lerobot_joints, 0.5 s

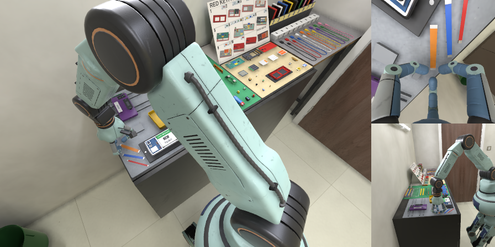R joints -22 34 103 -3 38 -72, 455 187 15, -1 0 -100, -12 99 0, 22, tips 0 -18 132, 17 10 132, -16 9 132. Torso joints 304. Camera 29 169 643, 47 -33 -82, -57 -82 0
{"j1.pos": -21.8, "j2.pos": 33.9, "j3.pos": 103.0, "j4.pos": -3.4, "j5.pos": 38.2, "j6.pos": -72.5, "grip.pos": 15, "thumb_x.pos": 0.0, "thumb_y.pos": -18.1, "thumb_z.pos": 132.3, "index_x.pos": 17.3, "index_y.pos": 10.1, "index_z.pos": 132.3, "middle_x.pos": -16.0, "middle_y.pos": 8.9, "middle_z.pos": 132.2, "t1.pos": 303.9}

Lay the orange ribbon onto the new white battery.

{"j1.pos": -21.6, "j2.pos": 35.3, "j3.pos": 103.4, "j4.pos": -3.5, "j5.pos": 36.4, "j6.pos": -71.5, "grip.pos": 15, "thumb_x.pos": 0.0, "thumb_y.pos": -19.0, "thumb_z.pos": 132.2, "index_x.pos": 16.2, "index_y.pos": 9.0, "index_z.pos": 132.2, "middle_x.pos": -15.9, "middle_y.pos": 8.9, "middle_z.pos": 133.1, "t1.pos": 303.9}
